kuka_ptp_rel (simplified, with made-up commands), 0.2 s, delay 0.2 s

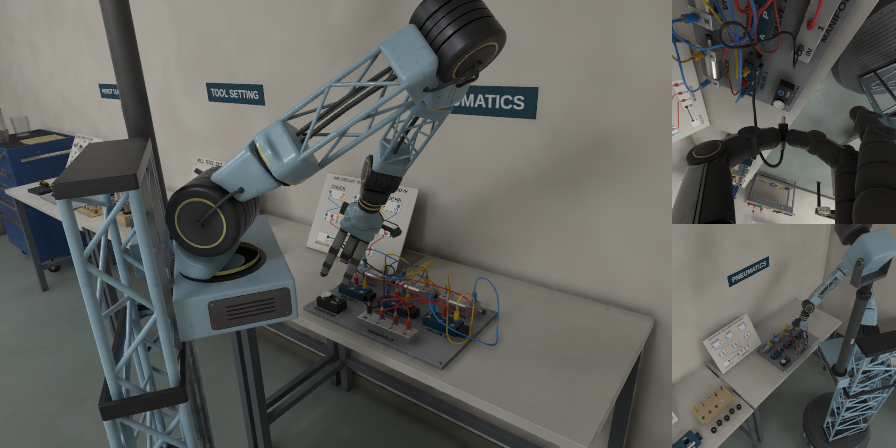R joints 25 55 62 135 -56 24 -155, 394 311 215, -22 39 -90, -63 -75 -17, 5, tips 0 -16 158, 30 95 177, 0 12 161, -30 95 176. Torso joints 662. Camera 58 -880 795, 23 90 -37, 96 -27 -6

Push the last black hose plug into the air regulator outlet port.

PTP_REL {A1 -2.08, A2 6.51, A3 -0.09, A4 -4.15, A5 1.83, A6 4.45, A7 -4.13}
GRIP(0.0)
SET_index({index_x 0.0, index_y 2.1, index_z -0.6})
SET_ring({ring_x 0.0, ring_y 2.2, ring_z -0.5})
